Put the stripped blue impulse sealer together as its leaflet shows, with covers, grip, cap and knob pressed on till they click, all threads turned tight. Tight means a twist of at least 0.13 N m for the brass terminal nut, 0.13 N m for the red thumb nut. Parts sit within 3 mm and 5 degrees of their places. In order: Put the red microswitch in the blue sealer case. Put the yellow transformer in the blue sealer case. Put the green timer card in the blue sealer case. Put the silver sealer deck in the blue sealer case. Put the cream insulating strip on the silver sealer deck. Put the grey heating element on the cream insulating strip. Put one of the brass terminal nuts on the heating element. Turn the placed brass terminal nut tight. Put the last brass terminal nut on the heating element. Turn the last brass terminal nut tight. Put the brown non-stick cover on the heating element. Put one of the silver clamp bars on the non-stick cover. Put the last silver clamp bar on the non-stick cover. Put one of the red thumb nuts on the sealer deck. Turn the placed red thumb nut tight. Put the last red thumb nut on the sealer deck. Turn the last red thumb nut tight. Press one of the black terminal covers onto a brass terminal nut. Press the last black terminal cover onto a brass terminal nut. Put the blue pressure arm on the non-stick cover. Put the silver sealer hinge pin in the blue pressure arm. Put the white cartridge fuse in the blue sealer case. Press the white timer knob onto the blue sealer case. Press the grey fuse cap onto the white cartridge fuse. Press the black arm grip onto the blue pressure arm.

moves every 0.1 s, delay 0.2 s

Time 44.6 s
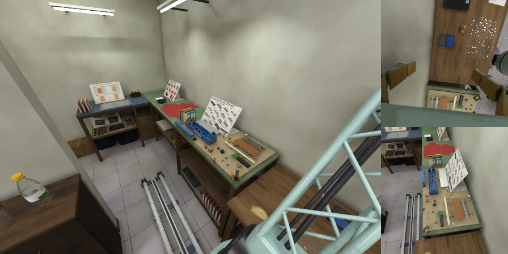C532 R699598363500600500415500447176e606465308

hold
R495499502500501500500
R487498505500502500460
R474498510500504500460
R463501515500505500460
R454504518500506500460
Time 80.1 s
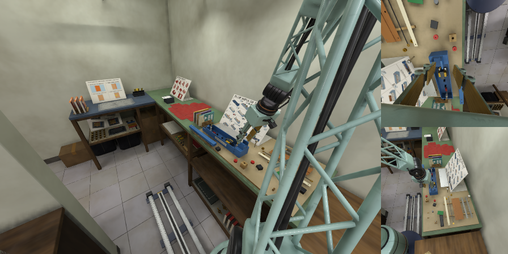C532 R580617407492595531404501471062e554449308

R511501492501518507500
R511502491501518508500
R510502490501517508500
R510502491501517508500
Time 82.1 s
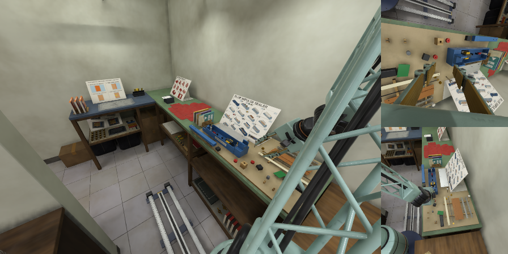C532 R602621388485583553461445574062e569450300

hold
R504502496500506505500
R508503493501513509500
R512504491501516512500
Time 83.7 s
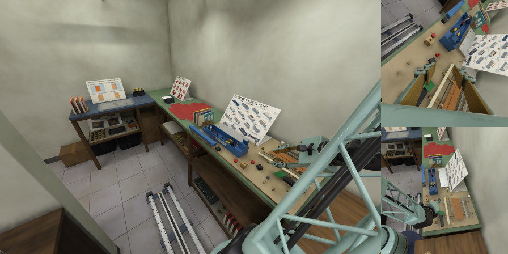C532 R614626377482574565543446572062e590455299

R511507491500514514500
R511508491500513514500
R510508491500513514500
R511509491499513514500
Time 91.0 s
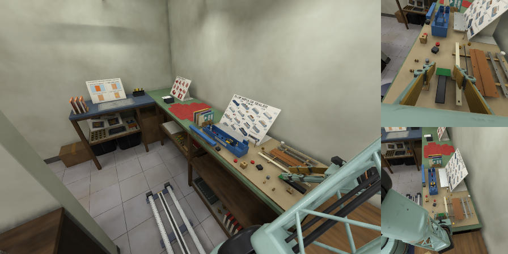C532 R633643364461568562585500553064e627475298

R500508500
R500506500
hold
R500501500
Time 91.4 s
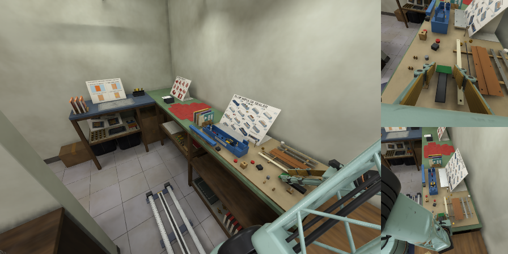C532 R633648364461568562585500553064e630477299

hold
R500500500499500500476
hold
hold
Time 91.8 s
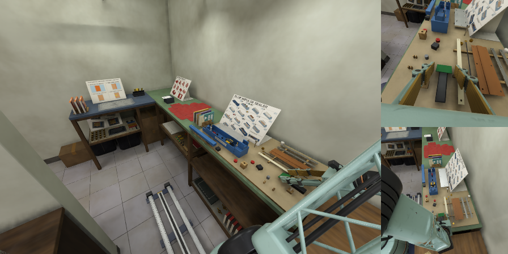C532 R633648364461568562585500553071e631478300

hold
hold
hold
hold
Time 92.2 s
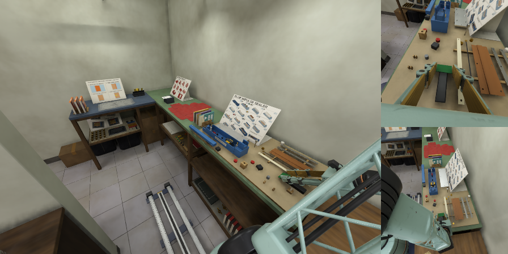C532 R633648364461569561585500553055e631478300

hold
R500491502501499498500
R500482506502497496500
R500477512502492493500
R500479518503489491500
R500482521504486489500
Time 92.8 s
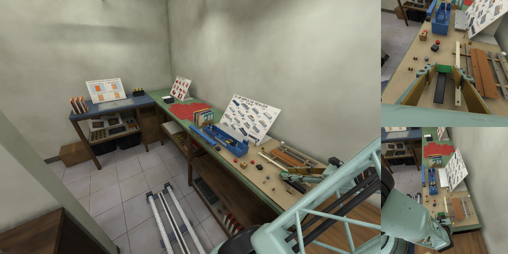C532 R633643365462569561583496556055e627475300

R498485521505485488500
R498488521505485488500
R497489521505485488500
R497490521505485488500
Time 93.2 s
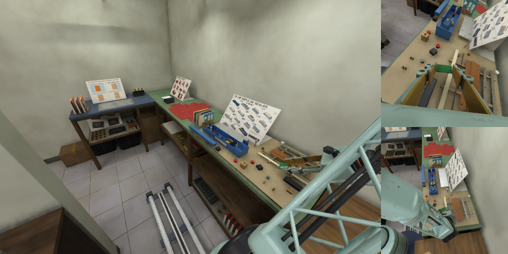C532 R632636374461573556568481571055e617470303

R497491521505485488500
R496492520505485489500
R496493519505485489500
R496493519505485489500
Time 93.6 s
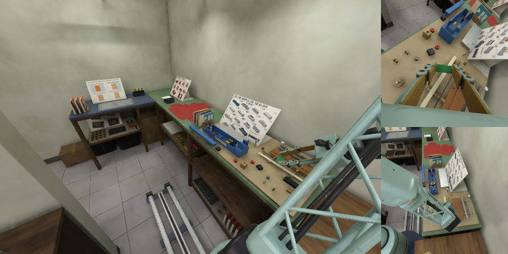C532 R631633382462576552546466582055e610467308

R495494520505484489500
R495494519505484490500
R494494519504484490500
R494494518505484490500
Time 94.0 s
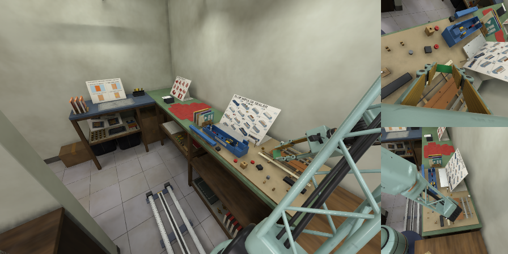C532 R629630390463579548519456588055e605466312

R494495519505484490500
R494496518505484491500
R494496518504483491500
R493497517504483491500
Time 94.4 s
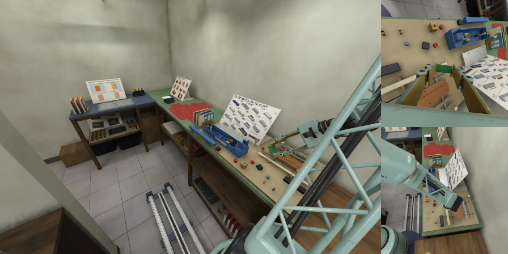C532 R627628398463582544492450586055e601465317

R493497518505483491500
R492497518505483491500
R492497517505483492500
R492497517504483492500
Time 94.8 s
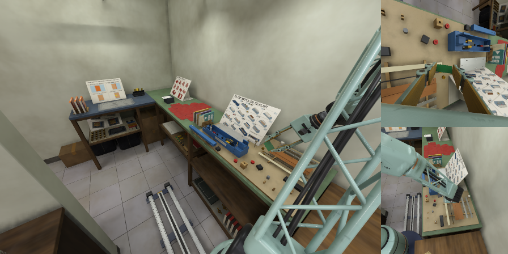C532 R624626405463584539464448578055e598465321

R492497516504483492500
R491497516504482492500
R491497516504482493500
R490498516504482493500
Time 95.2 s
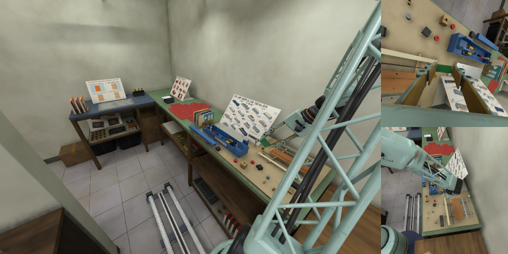C532 R621625412464587535440450563055e594465325

R490498517505482493500
R490498516505482494500
R490498515504482494500
R490499515504482494500
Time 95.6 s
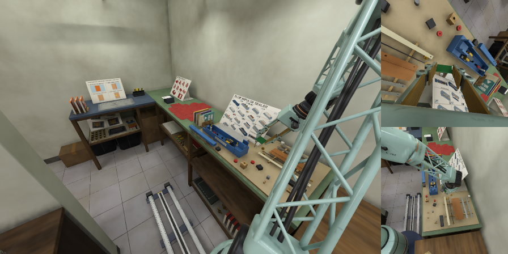C532 R617624418464588530423454544055e591466330

R489499515504482494500
R489499515504482495500
R488499514504481495500
R489499515504481495500
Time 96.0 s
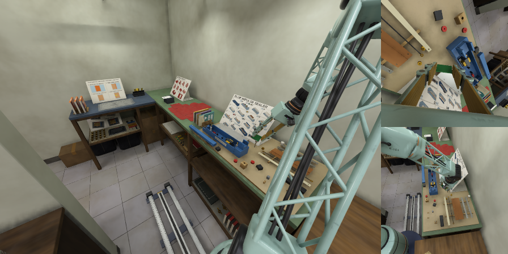C532 R613624424465590526411460519055e589467335

R489499515504481495500
R488500514503482496500
R487500514504481496500
R487500514504481496500
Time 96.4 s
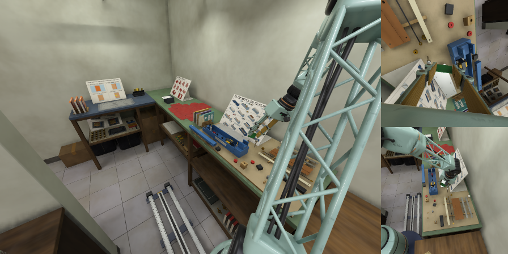C532 R608623431465592519406467488055e586469340

R488500513504481496500
R487500513503481497500
R487500513503481497500
R486500514503481498500
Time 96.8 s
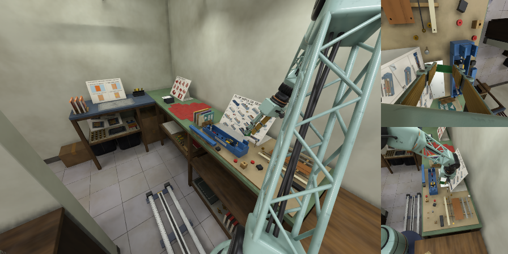C532 R602623437466593514412474461055e583471345

R486501512504481498500
R486501512504481498500
R486501511503482498500
R491501508502489499500
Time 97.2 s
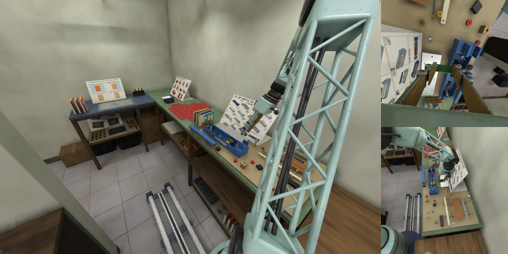C532 R597624442466594509425479437055e580473351

R496501503501496500500
hold
hold
hold
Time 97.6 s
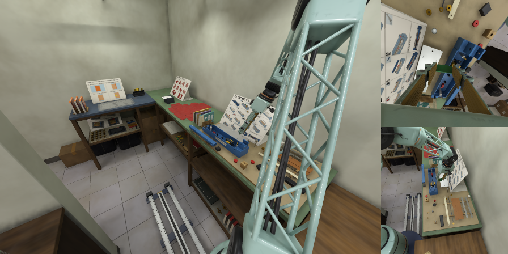C532 R593624445467594506434482427055e578475354

hold
R494500505501492499500
R488501510502484498500
R484502512502480498500
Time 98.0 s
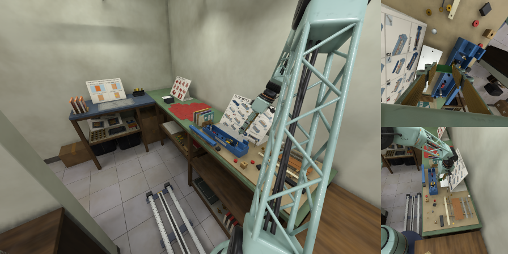C532 R593624445467594506434482427055e579475354

R484502512502480499500
R484503511503480500500
R483503511503480500500
R483503511504480500500
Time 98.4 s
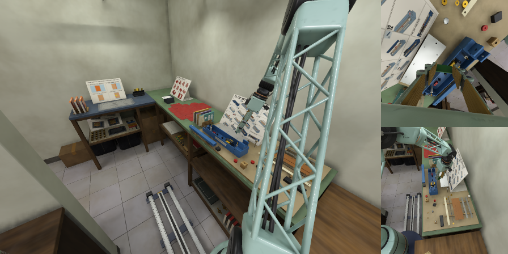C532 R587624449468595500457486411055e576477359

R483503511503481500500
R483504510503481501500
R482504510503481501500
R482505509503481502500
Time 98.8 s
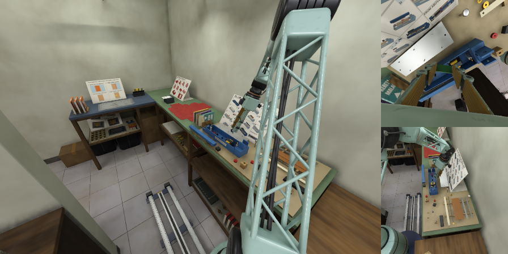C532 R580626454469595495485490402055e572480365

R481506509503481502500
R482506509503480502500
R480507509502480502500
R480508509502481502500
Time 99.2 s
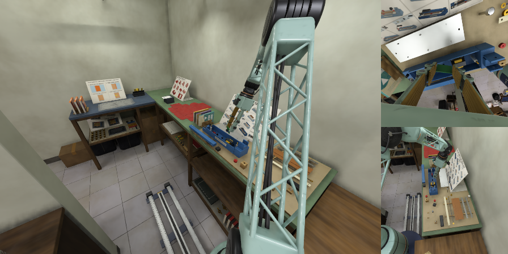C532 R573628458469595490513494401055e568484370

R480511508502482503500
R481511506503483503500
R484513505503485503500
R488513504502490502500
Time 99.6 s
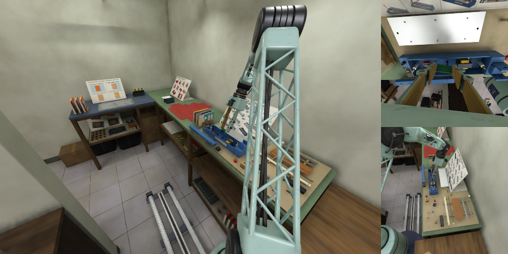C532 R565631461471594484540497408055e565489377

R493512503501494501500
R496508501501497501500
R498506500
hold
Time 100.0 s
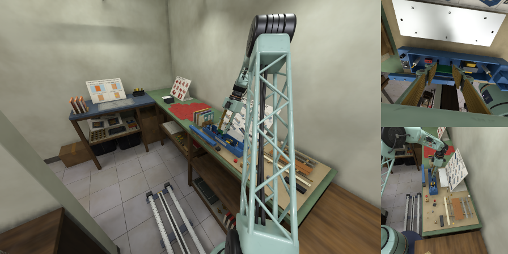C532 R560636463471594482553500415055e562492381

R500501500
hold
hold
hold
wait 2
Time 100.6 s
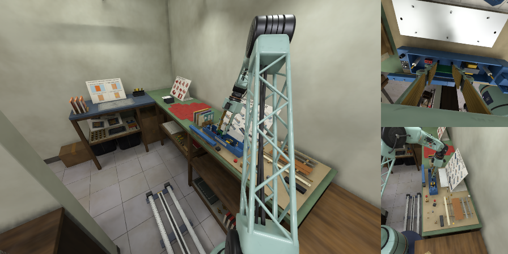C532 R560638463470594482553500415055e562493382

R500500500498499500500
R500500500497498500500
R500502500
R500503500
R500503500
R500503500
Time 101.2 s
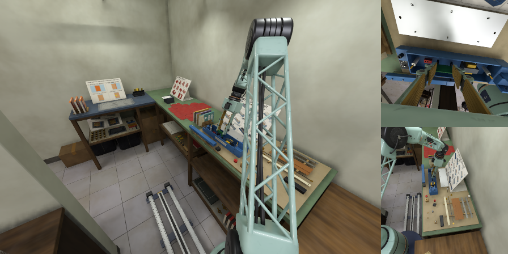C532 R560638463471593479554498416055e562495383

R500503500
R500503500
hold
hold
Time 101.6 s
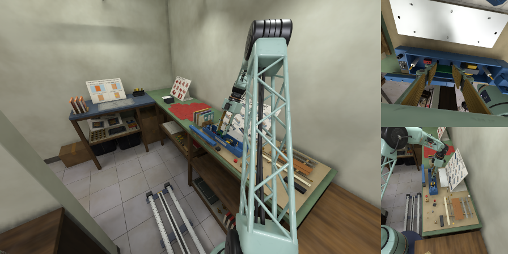C532 R560639463471593479554498416055e562495384

R500500500
R500497500
R500496500
R500496500
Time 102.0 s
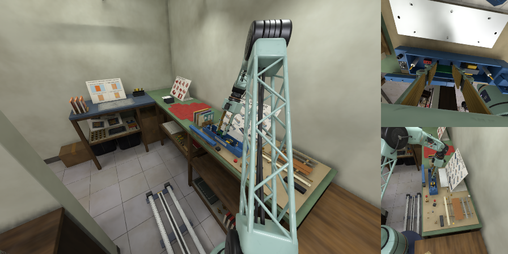C532 R560639463471593479554498416055e562495384

R500498500
hold
hold
hold
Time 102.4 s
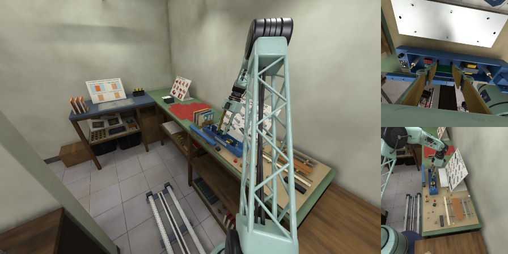C532 R560638463471593479554498416055e562495383

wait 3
R500500500500501500500
hold
R500501500
R500503500
R500504500
R500504500
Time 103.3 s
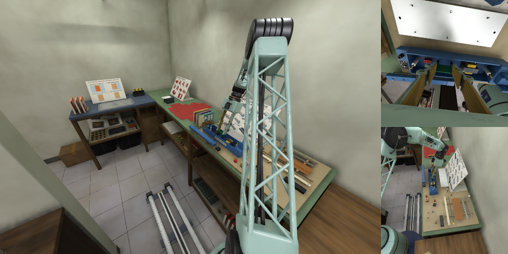C532 R560638463471593479553498415055e562495383

R500503500
R500504500
hold
hold
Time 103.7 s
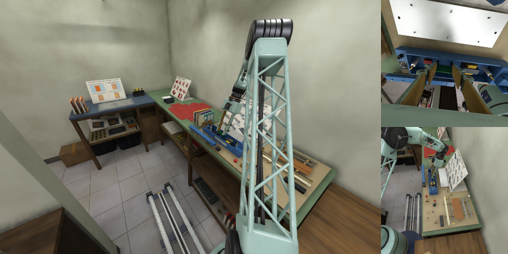C532 R560639463470593480553499415055e562495384

R500501500
R500498500
R500496500
R500496500
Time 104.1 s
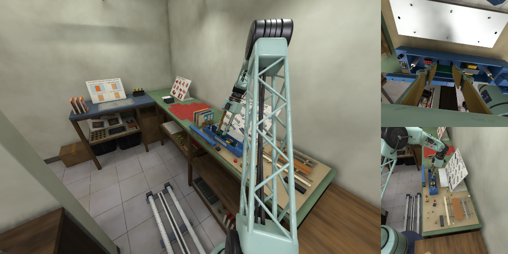C532 R560639463470593480553499415055e563495384

hold
R500499500
hold
hold
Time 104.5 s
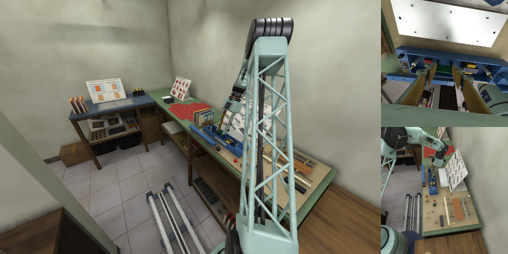C532 R560638463471593479553498415055e562494383

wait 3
R500500500499500501500
hold
R500503500499500501500
R500504500
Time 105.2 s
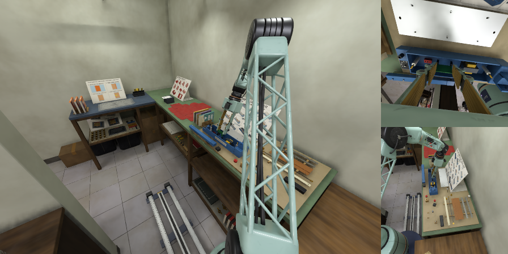C532 R560637463471593479553498415055e562495383

R500505500
R500504500
R500504500
R500503500
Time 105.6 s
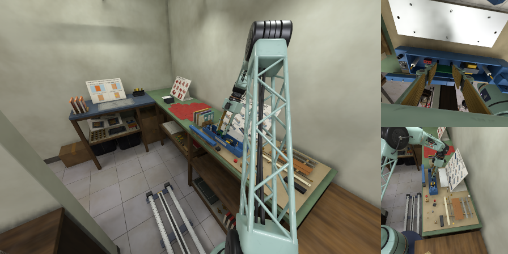C532 R560638463469593478553498415055e563496384

hold
hold
hold
R500503499501500500500
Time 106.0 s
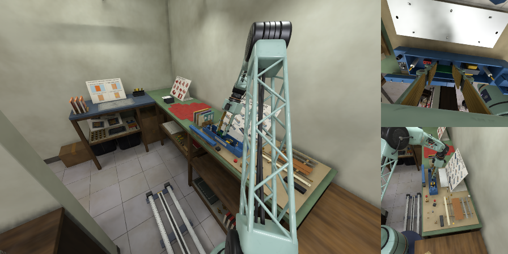C532 R560640463469593478553498415055e563496385

R500506499502500500500
R500507499
R500507500502500500500
R500507500
R500507500
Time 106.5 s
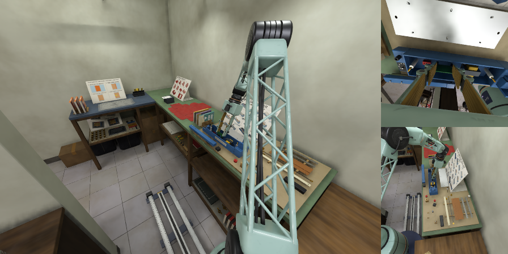C532 R560641462469593480553499415055e563496384

R500504500
R500502500
hold
hold
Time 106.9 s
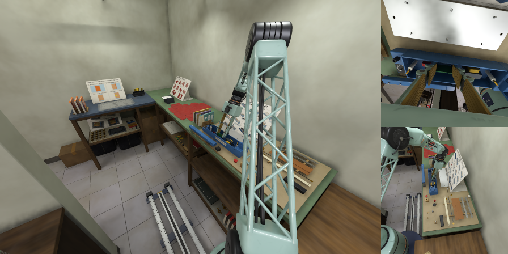C532 R560644462469593481553500415055e563497385

R500501500500500500510
R500501500500500500507
hold
hold
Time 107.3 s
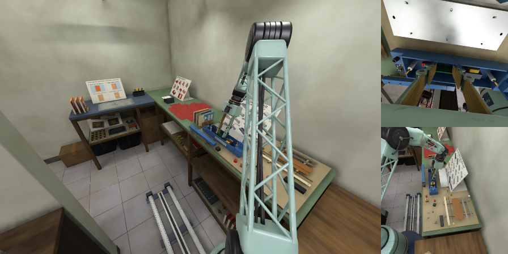C532 R560644462470593481553500415056e563497385

hold
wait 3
R500490500
R501481501499501500500
R503474502499505498500
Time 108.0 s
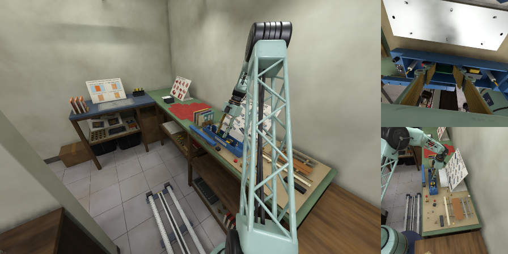C532 R560644462470593481553500415062e563497385

R505475504498510496500
R507477505498514495500
R509483506497516494519
R510488506497517493500
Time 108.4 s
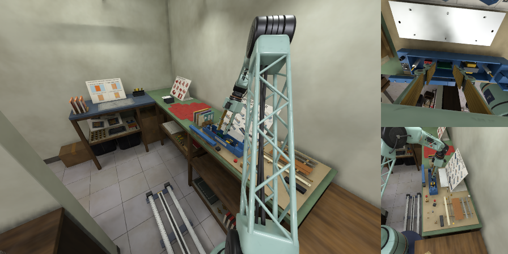C532 R561635463471594482547498412062e562493381

R510490507497518493500
R510492507497518493500
R510495507498518493500
R509496507499518493500
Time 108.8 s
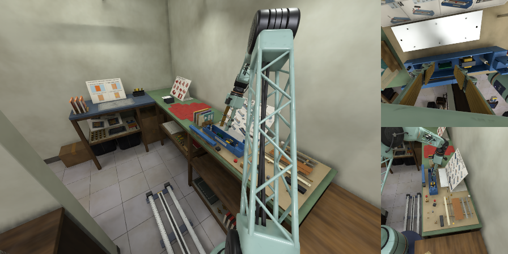C532 R565629466475596485524491403075e562490379

R510496507499518494500
R510498507499518494500
R510499507499518494500
R510500507499518494500
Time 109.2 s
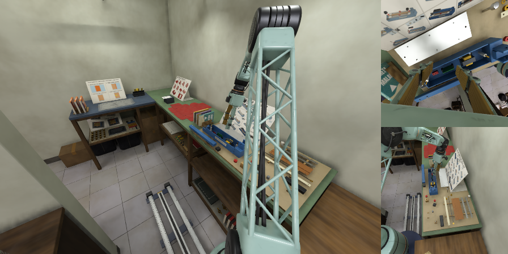C532 R568628468480597488500487401081e562489378

R510501507500518494500
R510502506500518494500
R510502506500518494500
R510504508501519494500
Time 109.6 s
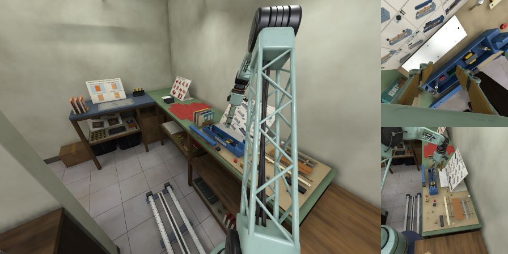C532 R573627471485598491469487406081e561489377

R510505507501519494500
R510506507501518494500
R510508507501518495500
R509510507502518495500
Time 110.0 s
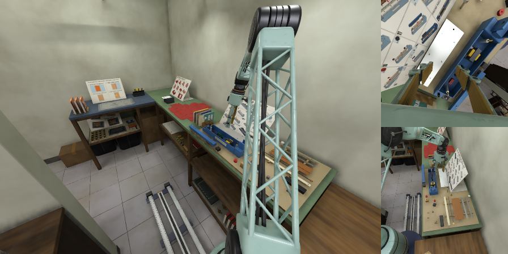C532 R577629474491599494444490418081e561489378

R510513506502518495500
R509517506502516495500
R507519505502513496500
R504517504502509498500
